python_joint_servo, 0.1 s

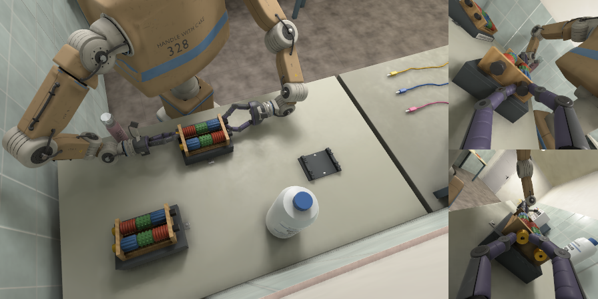R joints 15 72 -110 110 53 42 79, 188 -220 74, 51 86 0, 60 -35 72, 18, tips 0 -19 146, 0 16 147. L joints 57 3 -90 38 -62 71 136, 287 -49 74, -50 -86 0, -59 35 73, 17, tips 0 15 146, 0 -18 146. Torso joints 539. Base. Camera 628 -444 882, -30 33 -90, 75 66 0
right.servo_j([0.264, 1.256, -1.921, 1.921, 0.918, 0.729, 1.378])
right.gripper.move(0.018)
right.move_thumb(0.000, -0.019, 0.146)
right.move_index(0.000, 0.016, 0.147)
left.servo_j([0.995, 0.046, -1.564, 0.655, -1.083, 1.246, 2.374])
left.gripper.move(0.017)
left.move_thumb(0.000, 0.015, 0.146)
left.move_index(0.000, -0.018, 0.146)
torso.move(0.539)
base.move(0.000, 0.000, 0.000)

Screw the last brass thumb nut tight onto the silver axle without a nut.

right.servo_j([0.238, 1.258, -1.886, 1.918, 0.907, 0.736, 1.647])
right.gripper.move(0.003)
right.move_thumb(0.000, -0.002, 0.139)
right.move_index(0.000, -0.005, 0.137)
left.servo_j([0.995, 0.047, -1.565, 0.655, -1.082, 1.247, 2.374])
left.gripper.move(0.002)
left.move_thumb(0.000, 0.001, 0.140)
left.move_index(0.000, 0.004, 0.137)
